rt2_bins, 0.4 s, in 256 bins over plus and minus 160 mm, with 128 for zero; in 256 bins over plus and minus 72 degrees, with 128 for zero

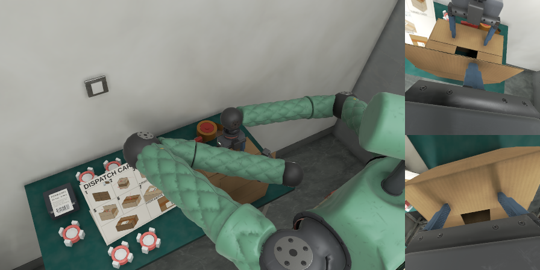R 612 -93 227, -17 1 -99, -7 -100 0, 110. L 474 -101 300, 72 -5 -70, -7 -100 0, 0. Base. Camera 5 567 1375, 51 -41 -75, -59 -81 5

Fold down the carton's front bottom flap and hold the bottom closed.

0 128 128 128 128 128 128 0 157 126 114 128 128 128 255 128 128 128
